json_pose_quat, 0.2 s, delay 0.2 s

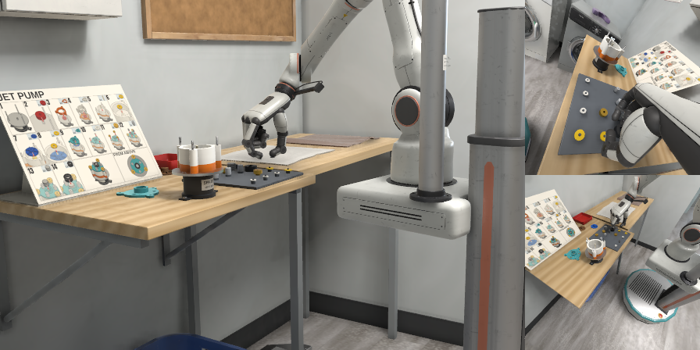R 509 101 897, 0 3 -100, 21 98 3, 10, tips 24 44 155, 25 90 157, 9 61 106, -14 57 94, -30 55 84. Base. Camera -777 1357 1174, 71 -68 -18, -70 -72 -2
{"arm": {"position": [0.509, 0.101, 0.897], "rotation": [0.000, 0.107, 0.994, 0.016], "gripper": 0.010, "thumb": [0.024, 0.044, 0.155], "index": [0.025, 0.090, 0.157], "middle": [0.009, 0.061, 0.106], "ring": [-0.014, 0.057, 0.094], "little": [-0.030, 0.055, 0.084]}, "base": [0.000, 0.000, 0.000]}

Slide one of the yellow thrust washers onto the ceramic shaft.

{"arm": {"position": [0.512, 0.089, 0.883], "rotation": [0.000, 0.120, 0.993, 0.012], "index": [0.025, 0.089, 0.157], "middle": [0.008, 0.062, 0.105], "little": [-0.030, 0.056, 0.084]}}
